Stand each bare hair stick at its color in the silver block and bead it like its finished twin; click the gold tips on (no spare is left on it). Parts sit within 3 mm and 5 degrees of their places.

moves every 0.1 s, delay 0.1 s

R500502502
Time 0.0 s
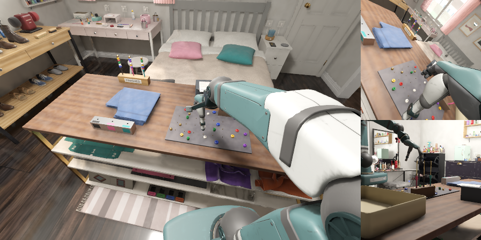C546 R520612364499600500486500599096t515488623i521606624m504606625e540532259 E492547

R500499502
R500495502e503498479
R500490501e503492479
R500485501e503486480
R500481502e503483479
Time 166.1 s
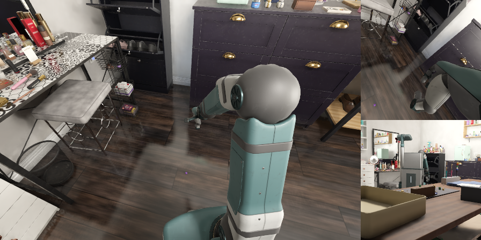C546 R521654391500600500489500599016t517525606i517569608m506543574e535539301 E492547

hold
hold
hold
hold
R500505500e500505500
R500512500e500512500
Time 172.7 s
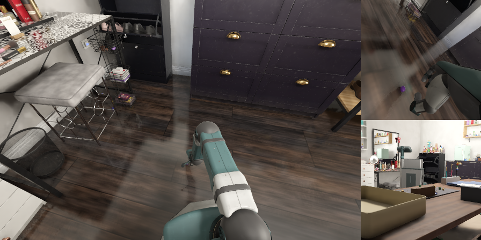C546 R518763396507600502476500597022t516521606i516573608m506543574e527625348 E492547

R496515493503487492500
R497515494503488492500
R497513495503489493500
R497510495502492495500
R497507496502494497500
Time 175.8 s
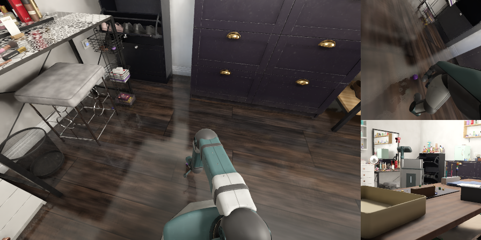C546 R520772390515599506466500594022t516520606i517573608m506543574e527632347 E492547

R500499503499507505500
R500499503499507505500
R500499503499507505500
R500500502499507505500
R500500502499507505500
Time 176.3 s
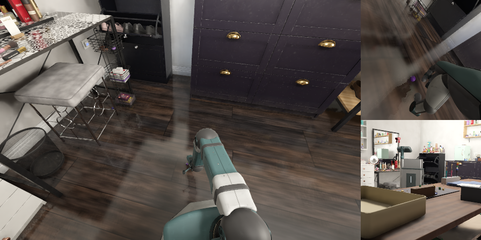C546 R520772391507600502478500597022t516520606i517573608m506543574e528632347 E492547

R500499502499507505500
R500499503499507505500
R501499503499507505500
R501499502500507505500
R500499502500507505500
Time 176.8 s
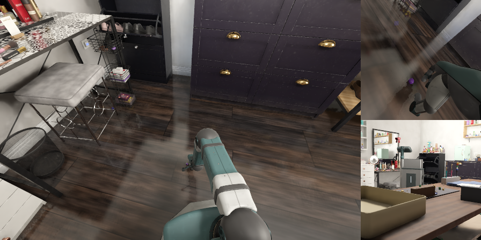C546 R519771393497600500492500600022t516520606i517573608m506543574e529632347 E492547

R500500502500507505500
R500500502500507505500
R500499502500506505500
R500499502500506504500
R500500502500506504500
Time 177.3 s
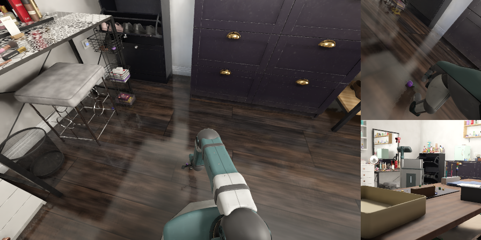C546 R519771394488599501505500600022t516520606i517573608m506543574e530633347 E492547

R500500501500505504500
R500499501501504503500
hold
hold
R493504496500498500500
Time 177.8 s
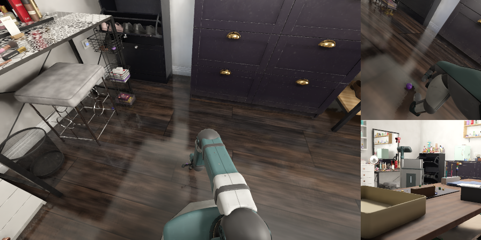C546 R519771395483598502512500599022t516520606i517573608m506543574e530633347 E492547

R487507492500497500500
R484508491500496500500
R485508492500496500500
R490508495
R495508498
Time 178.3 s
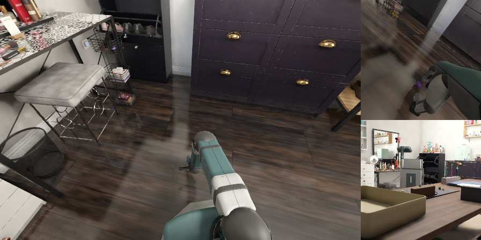C546 R512774391483599501506500600022t516520606i517573608m506543574e525637346 E492547

R498507499
R499505500
Ri500501500
hold
hold
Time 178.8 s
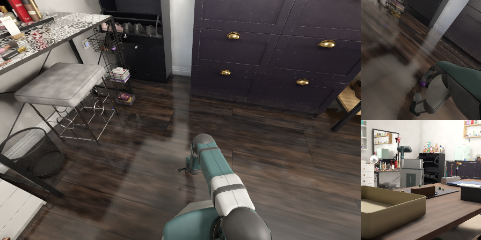C546 R511777391482598502506499600022t516520606i517572606m506543574e525639345 E492547

R502501498i499502502
R504501497
R505501496499501500500i499502502
R506501496i499502502
R506501497499501500500
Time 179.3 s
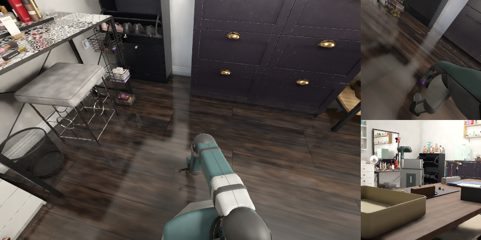C546 R513776390483598502507500600022t516521606i517573607m506543574e526638346 E492547

R506502497
R506502497500502500500
R505501497
R504499498
R503496499i500499499
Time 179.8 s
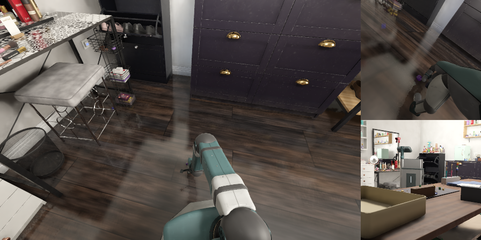C546 R516777389483598502509500600023t516521606i516574609m506543574e528639346 E492547

R502491501500502501500
R502489504500503502500
R504493506500505503500
R506498509500507504500
R507500510500507504500
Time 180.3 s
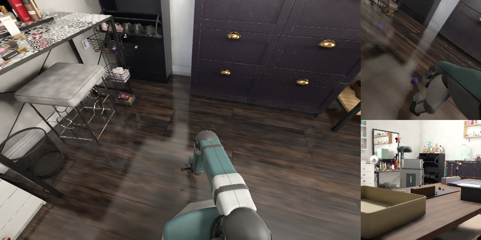C546 R517773390480598503514500599023t516520606i516573608m506543574e529635347 E492547

R506500509501506503500
R505500507501504503500
R503500504501503502500
hold
R501500500
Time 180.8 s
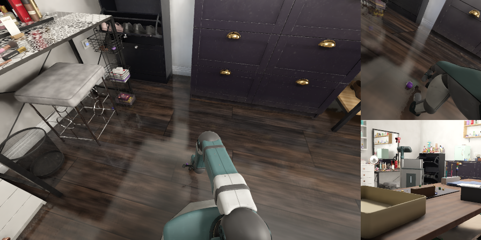C546 R519773394475597506523500597023t516520606i516573608m506543574e531636347 E492547

hold
hold
R500500500500503502500t501505500i501495500
R499501500501506505500t500502500i500498499
R498502500502509508500t501504500i501496500
R498502499503510509500t500501499i500498499
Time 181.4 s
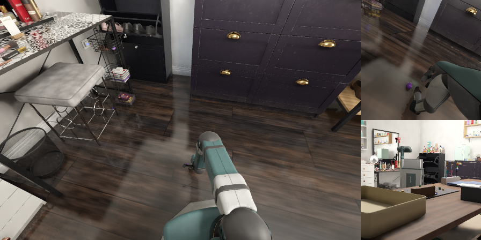C546 R519773394472596508528500596019t517523606i517570608m506543574e531637347 E492547

R498501499504510510500t500503499i500496499m500500498
R498501499505511511500t500499500i500499500m500500501
R498502499505510511500t500502500i500497499m500500499
R498502499505509510500t500499501i500500501m500500501
R499502499505507508500t500503499i500497499m500500499
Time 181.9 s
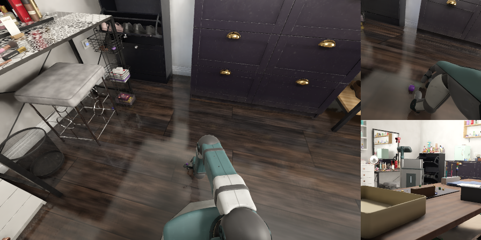C546 R517774394456587523547500588015t517525606i517567607m506543573e531643345 E492547

R499502500504505506500t500500501i499501501m500500501
R499501500503503504500i500501500
R499501500502502502500t500499501
R500500500501501501500i500501500
hold
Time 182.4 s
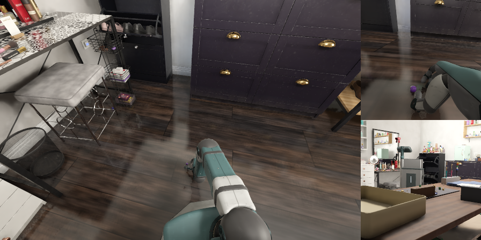C546 R517774394450581531553500585014t517526607i517568607m506543574e531646344 E492547

hold
hold
R492503505500498500500
R486507509500497500500
R489510507
R495511502
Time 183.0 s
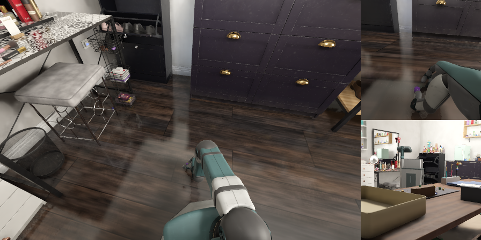C546 R514776396450581530551500586015t517526607i517568607m506543574e529648343 E492547

R498509500
R499506500500500500500
hold
R500501500
hold
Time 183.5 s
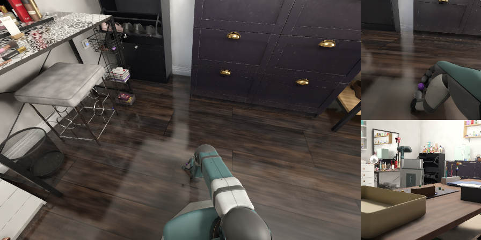C546 R512780397449581530551500586015t517526606i517568607m506543574e529652341 E492547

hold
Rt501505500i501496500
hold
Ri500495500
Ri500496500
Rt500502500i500496501
Rt499497500i500496500
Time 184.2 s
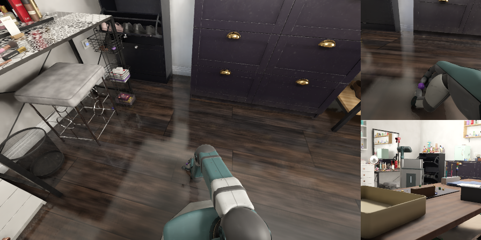C546 R512780397449581530551500586007t518531606i518562608m506543574e529652341 E492547

Ri500495500
Ri501495500
Ri501495500
Ri501495500
Rt500501500i500499499
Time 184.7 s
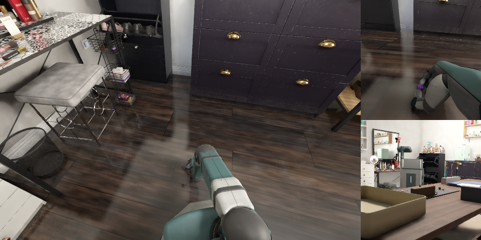C546 R512780397449581530551500586007t517528606i519556608m506543574e529652341 E492547

Rt500503499i500499498m500500499
Rt500506498i500497497m500500497
hold
Rt500502499i500497499m500500497
Rm500500497
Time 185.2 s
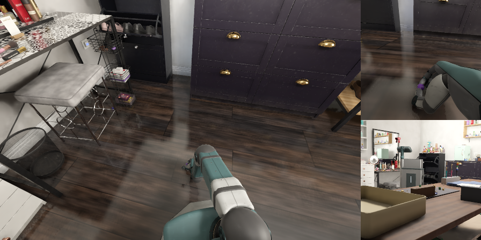C546 R512780397449581530551500586004t518531606i518557608m507543571e529652341 E492547

Rt500499500m500500497
Rm500500497
hold
R500493500
R500479500
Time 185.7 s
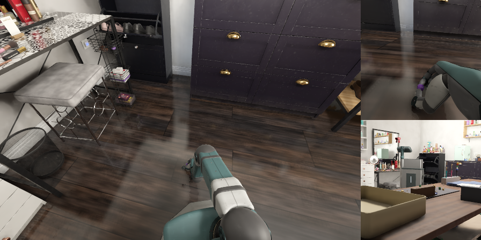C546 R512780397449581530551500586005t518530606i519556608m507544568e529652341 E492547

R501464500499499498500
R502454499497497496500t500502499
R502448498497495494500t500503499m500501499
R502445497496494493500i501496498m500501498
R502443497496494493500t500503498m500500497
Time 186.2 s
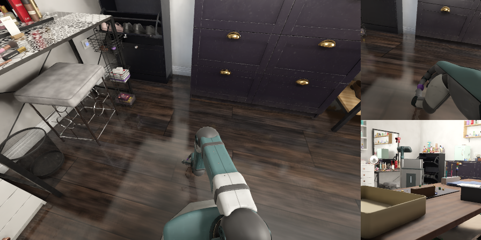C546 R514754396454586524545500589005t518531607i518557608m507544567e528623349 E492547

R502443497496494493500t500503498i501494498m500500497
R502444497496493493500t500504498i501494497
R502443497496493492500m500501498
R502443497497492492500
R502444497497492492500
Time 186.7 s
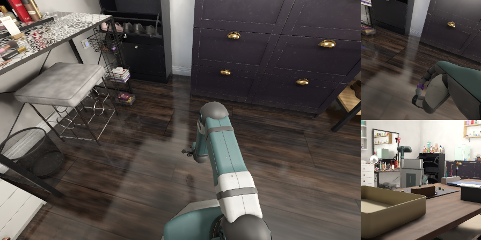C546 R516724394465593513534499594004t518532607i518557609m507545563e529590345 E492547

R502444497497492493500
R502444498497492493500
R502443497497491492500
R502444497498491492500
R502444497498491492500
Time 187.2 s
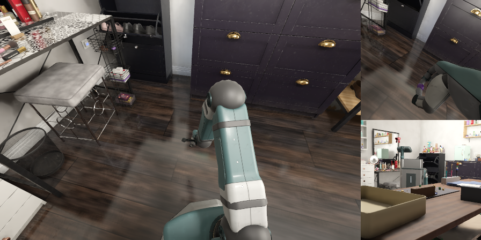C546 R518697392476597505520500598004t518532607i518557609m507545563e531566333 E492547

R502444497498490492500
R502444497499490492500
R502444497499490492500
R502444497499490492500
R502446496500489492500
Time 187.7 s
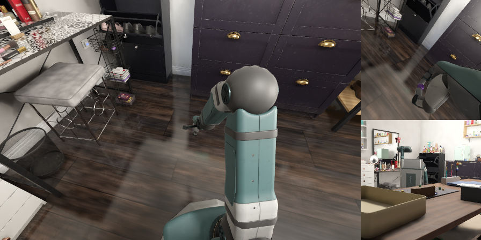C546 R520663390491600500500500600004t518532607i518557609m507545563e534542307 E492547

R502453497500491493500
R501463498500493495500
R501477499500495497500t498501498i501494497
R500490499t498499499i501496498
R500498500m500499502
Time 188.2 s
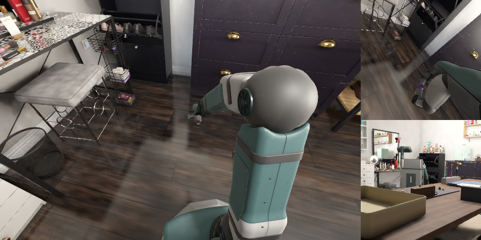C546 R521647388500600501489500599004t518532606i518557609m507545563e535536295 E492547

Rm500499503
Rt500500499
Rm500500502
R500497500500500500500
R500494500e500494501
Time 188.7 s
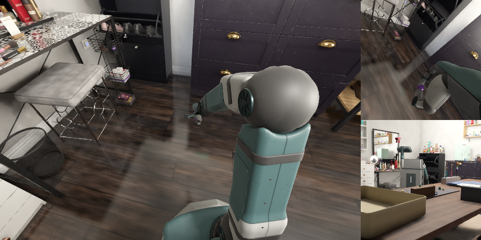C546 R521647388500600500489500599005t517530606i519556608m507544566e535536294 E492547

R500490500e500489502
R500487500e500486502
R500484500e500484501
R500481500e500481501
R500479500e500479500
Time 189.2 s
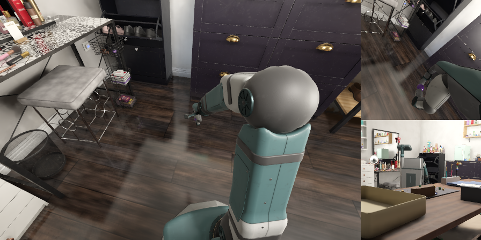C546 R521647388500600500489500599005t517530606i519556608m507544566e535536294 E492547

R500476500e500478498
R500473500e501478496
R500476500e500479498
R500479500e500480500
R500480500e500480501
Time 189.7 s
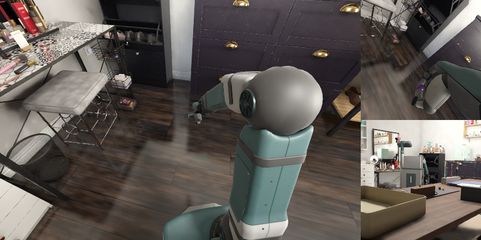C546 R521645388500600500489500599005t517530606i519556608m507544566e536535293 E492547

R500479500e500479500
R500480500e500479501
R500479500e500479501
R500480500e500479501
R500479500e500479500
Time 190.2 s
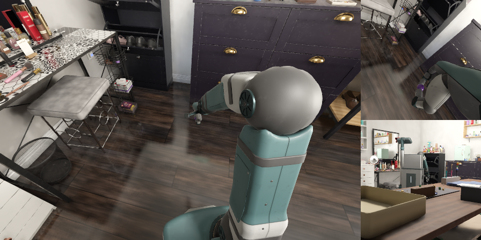C546 R521645389500600500489500599005t517530606i519556608m507544566e536535293 E492547

R501480500e500480501
R501479500e500479500
R500479500e500479500
R500478500e500479499
R500479500e500480500
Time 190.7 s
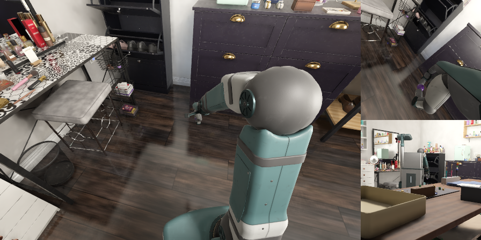C546 R521645388500600500489500599005t517530606i519556608m507544566e536535293 E492547

R500480500e500480500
R500480500e500480501
R500480500e500480501
R500480500e500480501
R500481500e500480501
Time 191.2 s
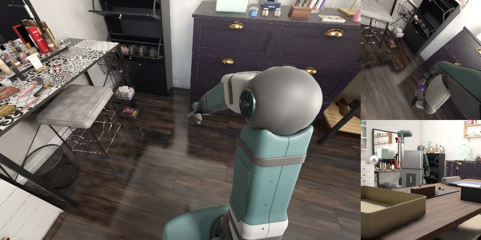C546 R521645388500600500489500599005t517530606i519556608m507544566e536536293 E492547

R500479500e500479500
R500479500e500479500
R500478500e500479499
R500480500e500480500
R500480500e500480501
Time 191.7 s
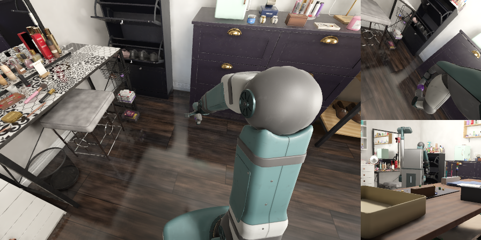C546 R521645389500600500489500599005t517530606i519556608m507544566e536535293 E492547

R500480500e500479501
R500479500t501501500m500500501e500479500
R500479500e500479500
R500480500e500479500
R500479500e500479500
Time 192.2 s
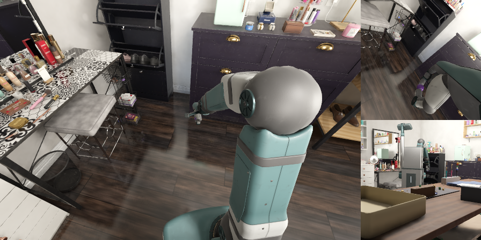C546 R521645389500600500489500599005t518530607i519556608m507544567e536537293 E492547

R500478500e500479499
R500478500e500479500
R500479500e500479500
R500481500e500480501
R500480500e500480501
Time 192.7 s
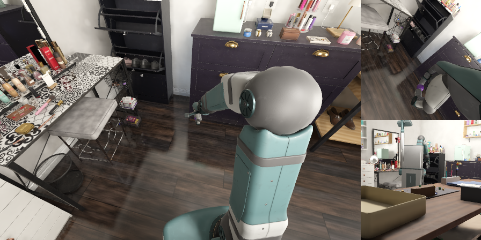C546 R521645388500600500489500599005t518530607i519556608m507544567e536536293 E492547

R500480500e500479501
R500481500e500479502
R500484500e500480503
R500487500e500484503
R500490500e500489501
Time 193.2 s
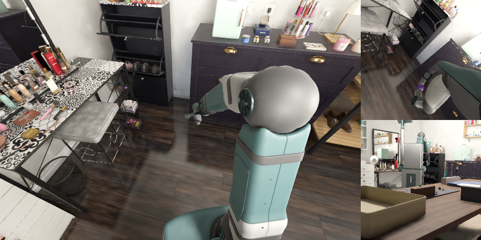C546 R521647389500600500489500599005t518530607i519556608m507544567e535536295 E492547

R500493500e500494500
hold
hold
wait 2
R500498500
R500494500e500495500
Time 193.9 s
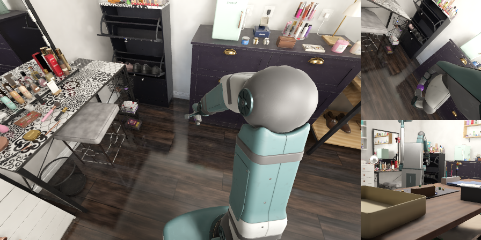C546 R521647389500600500489500599005t518530607i519556608m507544567e535536295 E492547

R500488500e500488500
R501482500e500482501
R501478500e500479499
R500473499e500478496
R500475499e500478497
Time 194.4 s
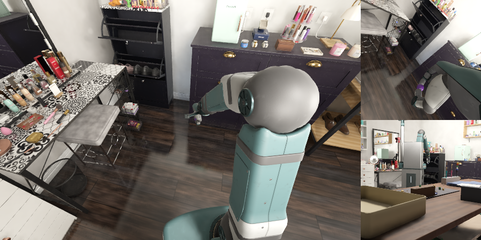C546 R521646388500600500489500599005t518530607i519556608m507544567e536534293 E492547

R500477500e500479499
R500481501t500502498i500498499e500480501
R500480500e500480501
R500480500e500479501
R500478500e500479500
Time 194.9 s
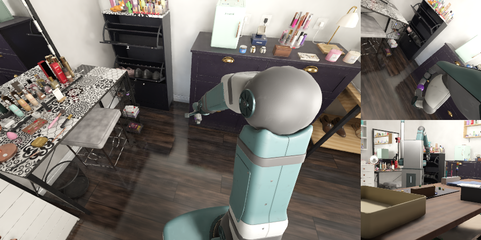C546 R521645388500600500489500599005t518531606i519557608m507544567e536534293 E492547

R500479500e500479500
R500479500e500479500
R500480500e500480501
R500479500e500480500
R500480500e500480500
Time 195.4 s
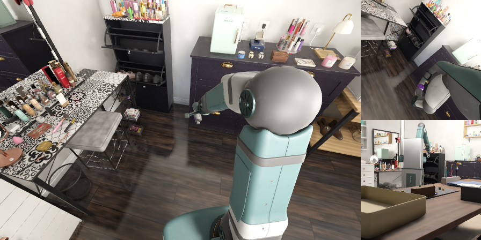C546 R521645388500600500489500599005t518531606i518557608m507544567e536534293 E492547

R500483500e500481502
R500489500e499484505
hold
hold
hold
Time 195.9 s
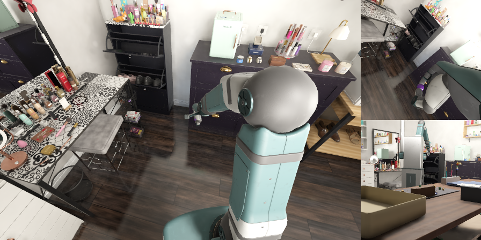C546 R521647388500600500489500599005t518531606i518557608m507544567e535536295 E492547

hold
hold
hold
B498500499
B493500498
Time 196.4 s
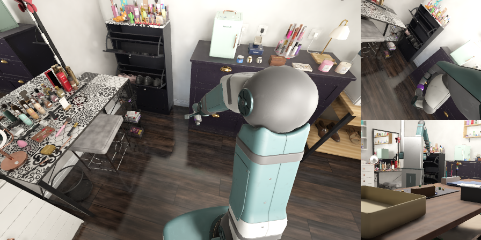C546 R521647388500600500489500599005t518531606i518557608m507544567e536536294 E492547

B488500497
B483500496
B479500495
B475500494
B470500493
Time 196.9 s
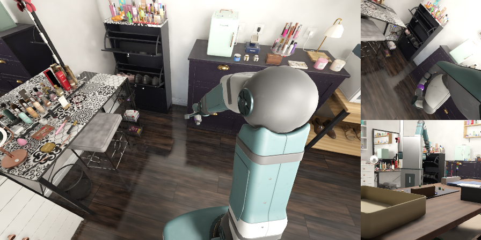C546 R521647388500600500489500599005t518531606i518557608m507544567e535536294 E492547

B466500492
B462500491
Rt499500499i500496498 B458500490
B453501489
B449501488
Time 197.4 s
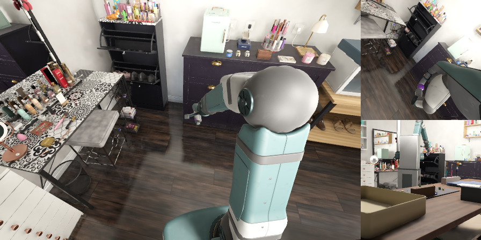C546 R521647388500600500489500599005t518530606i518557608m507544567e535536297 E492547

B447501489
B444500490
B440501488
B438501485
B435501485
